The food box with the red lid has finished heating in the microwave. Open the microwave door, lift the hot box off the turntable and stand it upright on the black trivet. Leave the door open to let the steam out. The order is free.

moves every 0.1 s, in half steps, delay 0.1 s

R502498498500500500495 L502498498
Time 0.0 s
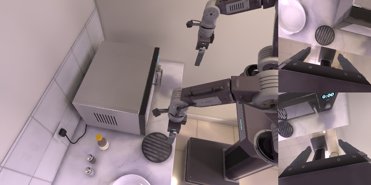C556 R568678427500600500522500598110e624588405 L526701333500600500522500598110e579601318

R494508501500500502500
R479524501501500504488
R460546503502500509500
R441566505503500513489
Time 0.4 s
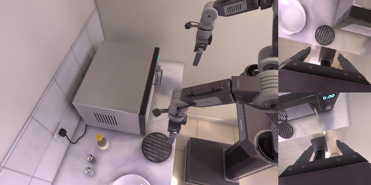C556 R565682428498600500522500598093e622589406 L526700333500600500522500598110e579601318

R428578508503500515500
R424582510505500515488
R424582510504500517500
R424582508504500517489
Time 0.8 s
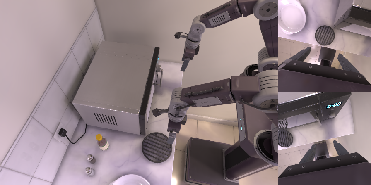C556 R550698429489599503522500598070e610594409 L525701333500600500522500598110e579601318

R426582508504500517500
R426580510504500517490
R428570510503500515500
R432558511504500511495
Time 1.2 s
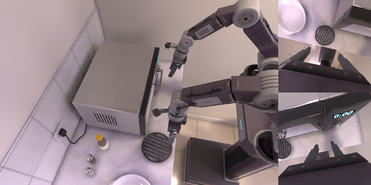C556 R534715431479598505522500598049e596605413 L526700333500600500522500598110e579601318

R440546511502500509500
R451534509
R470518508
hold
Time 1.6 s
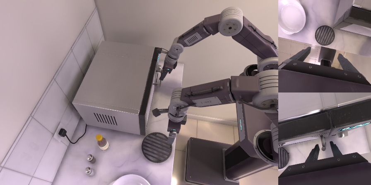C556 R522725433475597505522500598044e586616415 L526701333500600500522500598110e579601318

R500498500
R502498498500500500460
R502498498500500500460
R500498500500500500460
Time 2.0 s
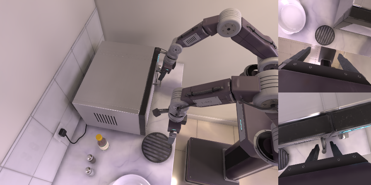C556 R522725433475597505522500598044e585617415 L526700333500600500522500598110e579601318

R500498500502500500464
hold
hold
hold
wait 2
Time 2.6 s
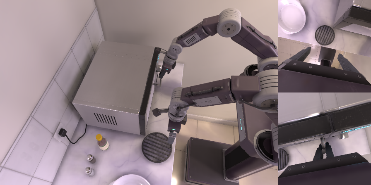C556 R522725434475597506522500598012e585618415 L526700333500600500522500598110e579601318

hold
R510498494500502502500 L502480498500500500495
R521498490500504502500 L502460502500500500491
R538498484500508502500 L496448526501496504500
R559498474500512500500 L494446552503492507500
R583498459500518500500 L493462576502490511500
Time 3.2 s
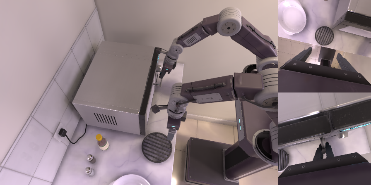C556 R523725433475597506525500597012e587615414 L524694335499600500521500598101e582599318

R586498454500522500500 L487484593502488511505
R580498453500522498500 L477500603502488511500
R570498452498520498500 L472502606504488511508
R559498456499516496500 L474502605503488513500
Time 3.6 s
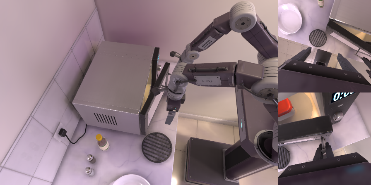C556 R541725425475596511539500592012e593607409 L522689354492600500512501599106e581602327

R553498457499516496500 L480500596503488513500
R550498458498514498500 L487498575504490511500
R549498458498512498500 L493498550503494507500
R547498453498512498500 L497500524
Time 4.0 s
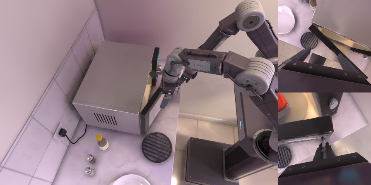C556 R550725418477596513549500587012e596603404 L516690374484599500504501600109e579609337

R547498453500512498500 L501500506502498502500
R544498452500512500500 L503498497
R538498457500510500500
R525500471
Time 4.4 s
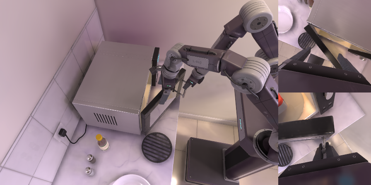C556 R558725410478596515557500582012e598600398 L516690378483599500502501600109e578611339

R511500486500502498500
hold
hold
hold
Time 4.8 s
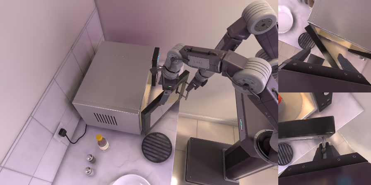C556 R561725407479596516559500580012e599600396 L516690377483598500502500600109e578611339

hold
hold
L502496492
L502496490
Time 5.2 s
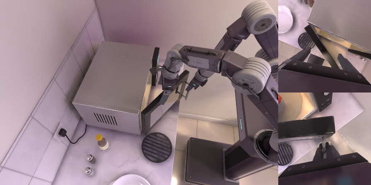C556 R561725407479596516560500580012e599600396 L516690377483598500502500600109e578611339

L502498492
R505500495500500500500
hold
R503500497
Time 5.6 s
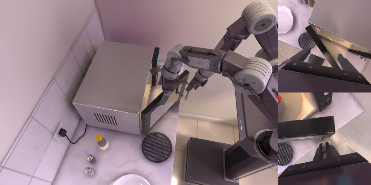C556 R561725407479596516560500580012e599600396 L516689376483598500502500600109e578611339

R502500498500500500532
hold
hold
R500498498
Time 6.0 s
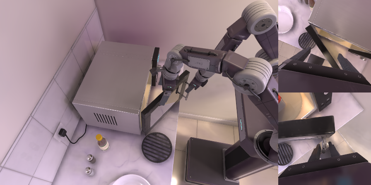C556 R561725407479596516560500580044e599600396 L516690376483598500502500600109e578611339

R502494498500498500500
R503476497502496502500
R505456497502494502500 L502500498
R505432495503492505500 L502510498
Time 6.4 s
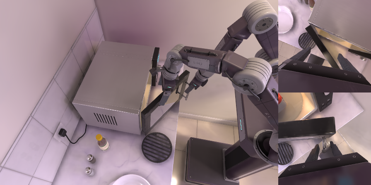C556 R561723407478596516559500581044e601599396 L516690376483599500502500600109e578611339

R505414495505488507500 L502526498
R506398493506486508500 L502544498
R503392495506484510496 L502554498
R489404504502482511500 L502550498
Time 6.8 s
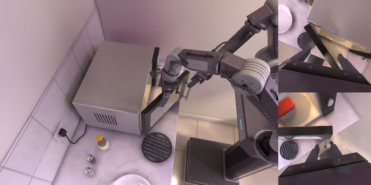C556 R562706406472595517552500585044e618590396 L516695376483599500502500600109e577612339

R472424516497480512491 L503536497
R459454526495482513500 L508520494502502502500
R452480532497484514495 L513506487501504506477
R449496534501484515500 L522498476500508508500
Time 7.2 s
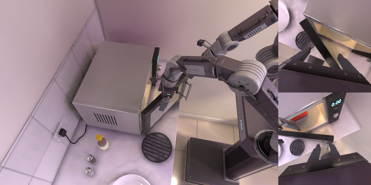C556 R557690408462592511540506591035e631586398 L516703376482598501503500600109e576614340

R449500534505484515494 L528496467502510511466
R450504532511484517500 L538496451501510513500
R447510527517484516495 L535496444503512515488
R440522521519482517500 L530496441501512515500
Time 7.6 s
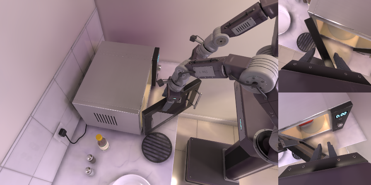C556 R546691416452587508529507595024e625588401 L521703370475597502509500600075e583605335

R435536514519482515495 L523498442501512515491
R436548504515484514500 L518500447501512513500
R438556492513488515496 L513500454502510511492
R441560481509490516500 L508498463500506508500
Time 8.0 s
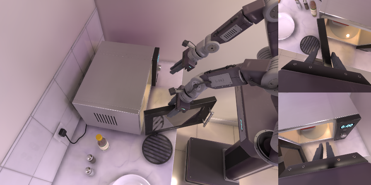C556 R532698419442581512518498598014e611593403 L527703359465593507518500598054e590597328

R442560475504488517500 L503496470500504508500
R443560471502488519500 L493480484502502509500
R445560471500490518490 L480460496502502511500
R449556472498492520500 L460434503504502517500
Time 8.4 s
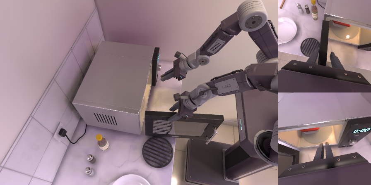C556 R520710415433573511511496599010e595604404 L527702353459591509521500598046e593594324

R455550473496492520500 L448424505505504522503
R464540478494492517500 L448436503504508519500
R474530480495492513500 L459460501503512513500
R487516487 L476482499
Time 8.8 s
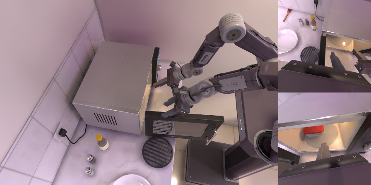C556 R510721411423564506506499600000e583617404 L517689354448585513525500597049e596592320

L492494498
R503500497 L500496500500500502500
hold
hold
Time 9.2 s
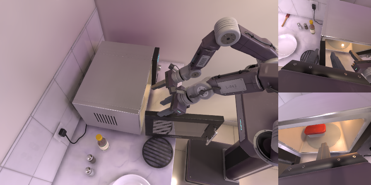C556 R507723410421562503504500600000e581620405 L513686353447583516528500596049e596592319

hold
L502500498
hold
hold
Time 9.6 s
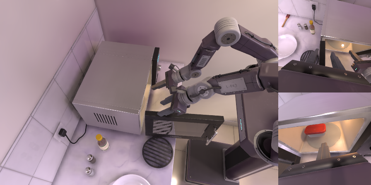C556 R508723410422562503504500600000e581621405 L514686354446583516528500596049e596592320

hold
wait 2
R502496498 L503498503
L505500505
R504496499
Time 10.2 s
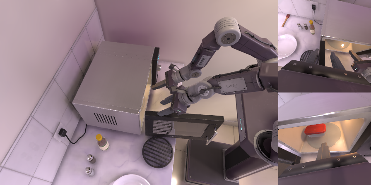C556 R508723410422562503504500600000e581620405 L514686354446583516528500596049e596592320

hold
hold
hold
R493506484502500502500
R483516465
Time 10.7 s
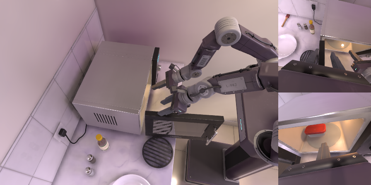C556 R508723409421562503504500600000e581620405 L514687354446583516528500596049e596592320

R472530442501500504500
R461536428501500506500
R457542417501500506500
R455544416501500506500
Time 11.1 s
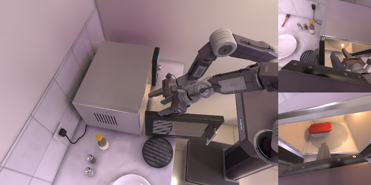C556 R501730397419559504504500600000e577628397 L514687354446583516528500596049e596592320

R447548425500500508500
R437552441500500508500
R428554465499500506500
R425552487499500506500
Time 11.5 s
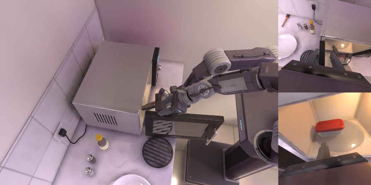C556 R489741383417555504505499600000e573643385 L514687354446583516528500596049e596592320

R436548500
R452542504499498504500
R467532503
R481526504
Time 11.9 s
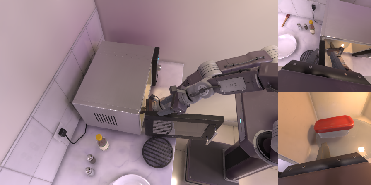C556 R476751382415553504505500600000e572662385 L514687354446583516528500596049e596592320

R502514509
R520504519
R538502533
R545502545
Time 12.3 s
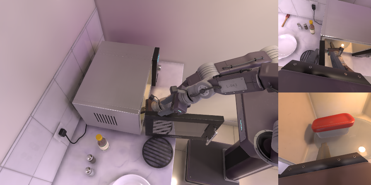C556 R477753384415552503504500600000e572666387 L514687354446583516528500596049e596592320

R546502560
R542502567
R535502573
R524502575
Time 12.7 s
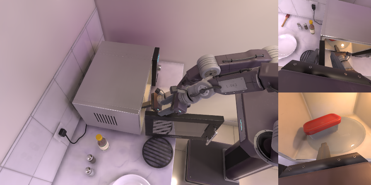C556 R486753396415552503504501600000e571660394 L514687354446583516528500596049e596592320

R515502577
R507502577
R497502575
R492502570
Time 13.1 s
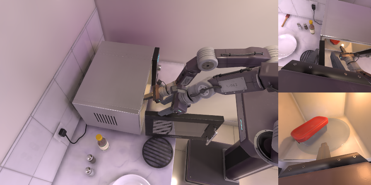C556 R488753411415553503504501600000e571659405 L514687354446583516528500596049e596592320

R490502555
R492502537
R496502518
R501502506
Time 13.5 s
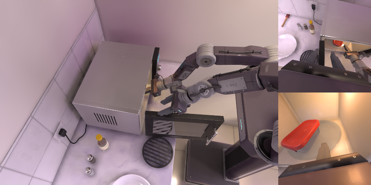C556 R486753421415552503504501600000e572661412 L514687354446583516528500596049e596592320

hold
hold
hold
R513482499 L506502518500502500505
R525462497501500496500 L510506539500502502517
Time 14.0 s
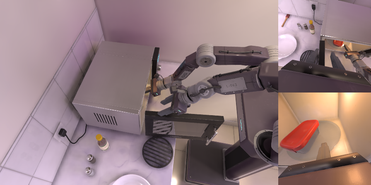C556 R485753422415552503504500600000e572661413 L514687354446583516528500596049e596592320

R550446497501500494500 L516510567502504502500
R579444495500500490500 L519514586502506502512
R598444493499500485500 L523518597502508500500
R604444495498500483500 L523522599504508499511
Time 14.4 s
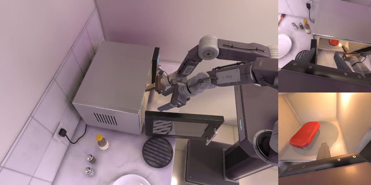C556 R495745421417556504504500600000e573646414 L516689367446582517531500595078e595594326

R602444501500500484500 L519538588510510494500
R594448509499500485500 L514550573515512489509
R568464515498500489500 L505546542514510491500
R538480521499502494500 L497534514513506497500
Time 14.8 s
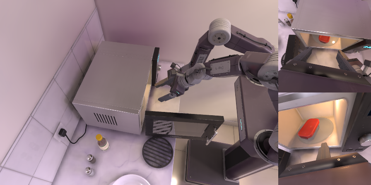C556 R516734422424565504505500600000e580627416 L520696386451583525537494593098e590600335

R524488522501502496500 L494528501511504498500
R521488523 L492526498510502500500
R523488524500500498500 L494526499508502500500
R523490524499500496500 L500528500508504500500
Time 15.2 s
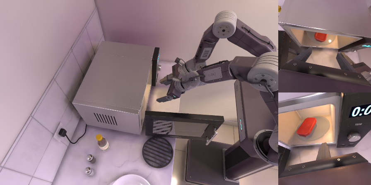C556 R522731427426568504505500600000e584622420 L518703388453582533540486591098e586603336

R525488534499502496500 L496534499510504502504
R535484561499504494500 L487546495511502507500
R540482577499504494500 L481554492510500512507
R538486570 L479552491502500519500
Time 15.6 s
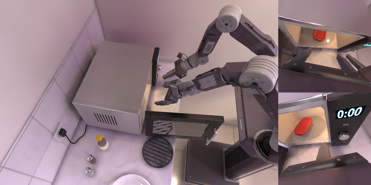C556 R528728436429570505507500600000e589618426 L516711388454579540542480589102e580608337

R526490547501502496500 L474548496493500523504
R514494522 L459556499488498528500
L444562504487498530500
L433562514490498524500
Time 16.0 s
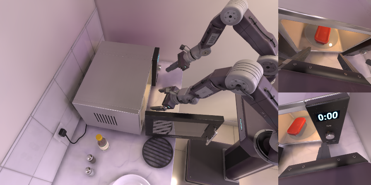C556 R533726447431572506508500600000e595616432 L510722388442572537544490589109e575618343

L434552522496500518500
L448536523499500512500
L467520517503500507500
R503496497 L488506510
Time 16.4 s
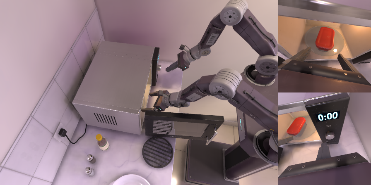C556 R533727447431572506508500600000e595616432 L496734391432565533544500590109e569634348

hold
hold
hold
hold
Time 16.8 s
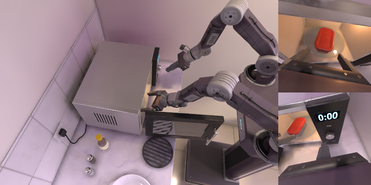C556 R533726447431572506508500600000e595616432 L495735393431564534544500590109e568637349

hold
L500498498
R501498496 L498498498
hold
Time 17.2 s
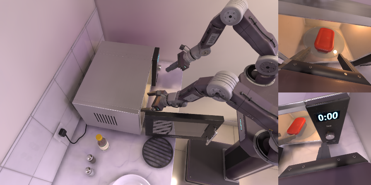C556 R533726447431572506508500600000e595616432 L494735393431564534544500590109e568637349

L501498496
hold
hold
L486506499500502500500
L467514501
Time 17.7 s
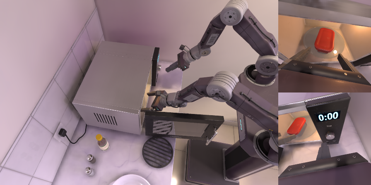C556 R533726446431572506508500600000e594616432 L494735393431564534544500590109e568637348

L453524510500502500500
L448528521
L447530525
L452526524500500502500
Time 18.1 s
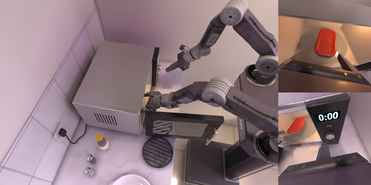C556 R533726446431572506508500600000e594616432 L485740395432565534545500589109e565647348

L463520518
L474512515
L483508511
L488504508
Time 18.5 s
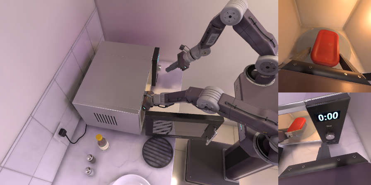C556 R533726446431572506508500600000e595616432 L476745399432565534545501589109e564660347

L491504504
L493502503
hold
hold
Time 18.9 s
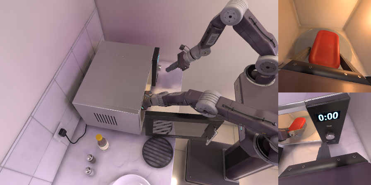C556 R533726446431572506508500600000e595616432 L474746401431564534545500589109e564666347

hold
L503498497500500500495
hold
hold
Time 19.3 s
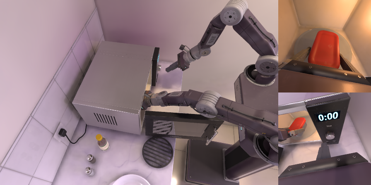C556 R533726446431572506508500600000e595616432 L474746401431564534545500589109e564667347

L503498497500500500495
hold
L503498497500500500495
hold
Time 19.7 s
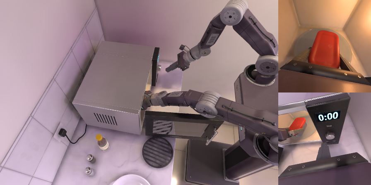C556 R533726446431572506508500600000e595616432 L473746401431564534545501589099e564667347

L503498497502500500495
L503496497
L506494493500500500500
L510490492
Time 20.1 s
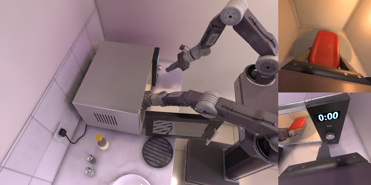C556 R533726446431572506508500600000e595616432 L473746401431564535545500589097e564667347

L512486490
L514484491
L519486488
L526486485
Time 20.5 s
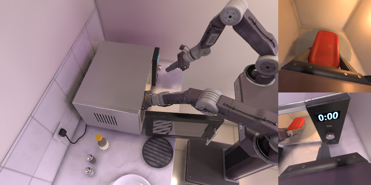C556 R533726446431572506508500600000e595616432 L475745400432564534545501589097e564662347

L531482482
L531482482
L521488488
L510494494
